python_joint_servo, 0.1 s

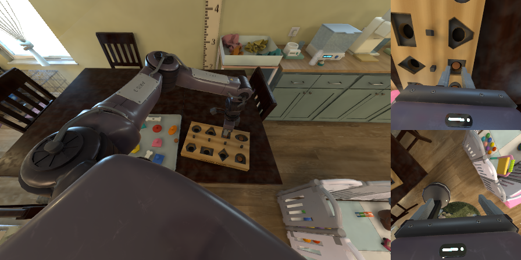R joints -15 131 8 108 -66 34 124, 432 -410 300, 0 0 -100, 0 -100 0, 110. L joints 87 24 -108 75 -71 2 71, 548 132 73, 0 0 -100, 95 33 0, 26. Torso joints 884. Base. Head 35 55. Camera 117 38 669, 47 33 -82, 57 -82 0
right.servo_j([-0.255, 2.289, 0.138, 1.879, -1.151, 0.596, 2.156])
right.gripper.move(0.110)
left.servo_j([1.526, 0.417, -1.884, 1.304, -1.232, 0.041, 1.232])
left.gripper.move(0.026)
torso.move(0.884)
base.move(0.000, 0.000, 0.000)
head.move(0.605, 0.960)

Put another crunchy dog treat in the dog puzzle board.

right.servo_j([-0.253, 2.288, 0.138, 1.882, -1.151, 0.594, 2.159])
left.servo_j([1.559, 0.547, -1.888, 1.467, -1.245, 0.018, 1.292])
left.gripper.move(0.036)
head.move(0.603, 0.960)
